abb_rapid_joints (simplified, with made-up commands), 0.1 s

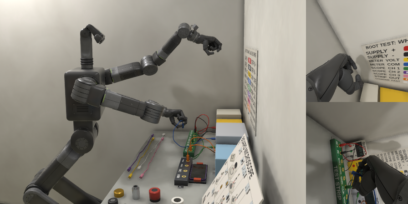R joints 72 0 -96 88 3 -94 58, 530 65 850, 48 -46 -74, 86 43 29, 0, tips 18 36 106, 18 58 107, 7 45 62, -10 43 56, -22 42 50. L joints 102 1 -40 47 26 -80 47, 723 63 1259, 39 -20 -90, -91 -27 -33, 9, tips 17 -30 106, 18 -64 108, 6 -44 74, -10 -40 66, -22 -39 59. Torso joints 264. Base. Camera 271 -1491 1339, 5 98 -21, 100 -7 -5
T_ROB_R: MoveAbsJ [71.6,-0.2,-96.5,87.7,3.3,-94.1,58.0], v10, fine, tool0;
T_ROB_R: g_MoveTo 0.2;
T_ROB_R: Set_thumb [17.9,36.1,105.8];
T_ROB_R: Set_index [18.4,57.7,107.2];
T_ROB_R: Set_middle [6.7,45.0,62.4];
T_ROB_R: Set_ring [-10.2,43.4,55.8];
T_ROB_R: Set_little [-21.9,41.8,50.5];
T_ROB_L: MoveAbsJ [102.2,1.3,-40.0,47.4,25.6,-80.1,47.2], v10, fine, tool0;
T_ROB_L: g_MoveTo 8.8;
T_ROB_L: Set_thumb [17.4,-30.2,106.5];
T_ROB_L: Set_index [17.6,-64.3,107.6];
T_ROB_L: Set_middle [6.4,-43.8,74.1];
T_ROB_L: Set_ring [-9.8,-40.2,65.7];
T_ROB_L: Set_little [-21.6,-39.5,59.3];
Set_torso [264.4];
Set_base [0.0,0.0,0.0];

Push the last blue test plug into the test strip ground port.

T_ROB_R: MoveAbsJ [73.5,1.1,-99.7,87.8,3.3,-91.1,52.2], v150, fine, tool0;
T_ROB_R: g_MoveTo 0.0;
T_ROB_R: Set_thumb [18.8,43.1,102.6];
T_ROB_R: Set_index [19.4,50.7,103.2];
T_ROB_R: Set_middle [6.7,44.8,62.9];
T_ROB_R: Set_ring [-10.2,43.8,55.3];
T_ROB_R: Set_little [-21.5,41.8,50.4];
T_ROB_L: g_MoveTo 9.1;
T_ROB_L: Set_thumb [17.5,-30.2,106.5];
T_ROB_L: Set_index [17.5,-64.0,107.6];
T_ROB_L: Set_middle [6.4,-44.0,74.5];
T_ROB_L: Set_ring [-9.9,-40.3,65.6];
T_ROB_L: Set_little [-21.0,-39.7,58.4];
Set_base [-0.1,-0.1,0.0];
